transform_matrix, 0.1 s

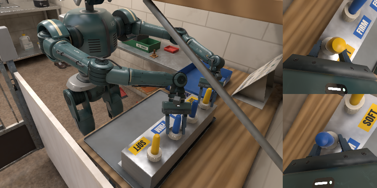R 628 -61 145, 37 -40 -84, -73 -68 0, 53. L 631 209 141, 19 -50 -84, -94 -34 0, 53. Base. Camera 844 -551 690, -52 62 -58, 75 67 5
right matrix: 0.574 -0.732 0.367 0.628 -0.616 -0.681 -0.396 -0.061 0.539 0.001 -0.842 0.145; gripper: 0.053
left matrix: 0.291 -0.939 0.185 0.631 -0.792 -0.345 -0.504 0.209 0.537 0.000 -0.844 0.141; gripper: 0.053
base: 0.000 0.000 0.000

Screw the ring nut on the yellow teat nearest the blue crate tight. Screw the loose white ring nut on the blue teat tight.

right matrix: 0.506 -0.800 0.323 0.628 -0.673 -0.600 -0.432 -0.061 0.539 0.001 -0.842 0.145; gripper: 0.063
left matrix: 0.205 -0.970 0.131 0.632 -0.819 -0.243 -0.520 0.210 0.537 -0.001 -0.844 0.141; gripper: 0.063
